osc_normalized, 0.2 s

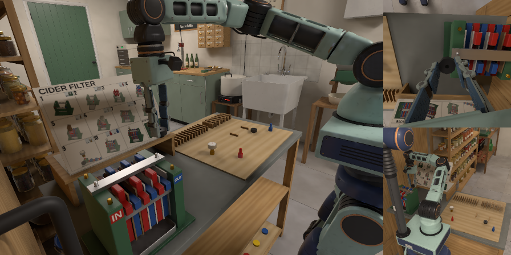R 426 411 280, -2 0 -100, -29 96 0, 34. Base. Camera -2 723 486, 65 -66 -38, -72 -69 -4

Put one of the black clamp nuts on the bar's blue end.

[-0.043, 0.135, -0.110, -0.002, 0.003, 0.128, 0.99, 0.000, 0.000, 0.000]
